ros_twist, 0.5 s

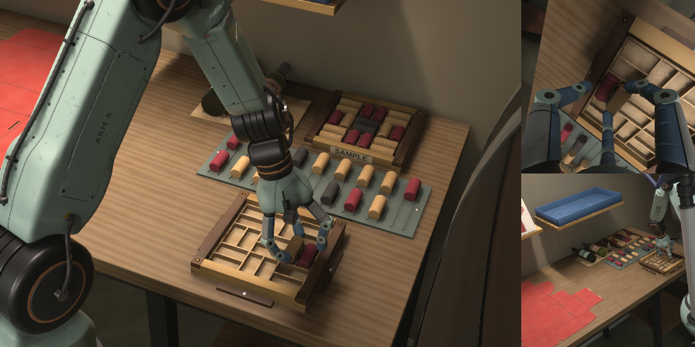R 350 -273 48, -6 -34 -94, 15 93 -35, 55, tips 0 -35 147, 31 17 146, -31 17 146. Base. Camera -543 -395 915, 76 17 -62, 24 -97 3

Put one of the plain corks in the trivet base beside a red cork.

twist: {linear: {x: 0.000, y: 0.000, z: -0.012}, angular: {x: 0.00, y: 0.00, z: 0.00}}
gripper: {position: 0.068}
thumb: {thumb_x: 0.000, thumb_y: -0.012, thumb_z: 0.000}
index: {index_x: 0.017, index_y: 0.011, index_z: 0.001}
middle: {middle_x: -0.016, middle_y: 0.008, middle_z: 0.001}
cmd_vel: {linear: {x: 0.000, y: 0.000}, angular: {z: 0.000}}
